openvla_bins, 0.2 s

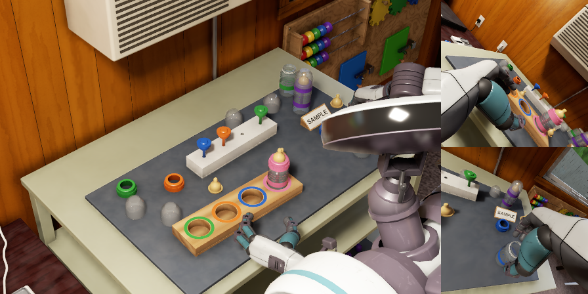R 386 -50 1851, -1 75 66, -31 -63 71, 70, tips 21 13 153, 29 103 155, 6 103 154. L 111 174 1597, 3 -47 88, 100 3 -2, 69, tips 21 -13 153, 30 -102 155, 6 -102 155. Base. Camera 1269, 1 -76 -66

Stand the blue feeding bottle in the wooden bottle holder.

128 135 134 127 128 128 134 128 130 128 128 125 128 128 125 128 128 128 128 128 128 128 147 128 128 128 128 128 128 128 128 128 128 128 128
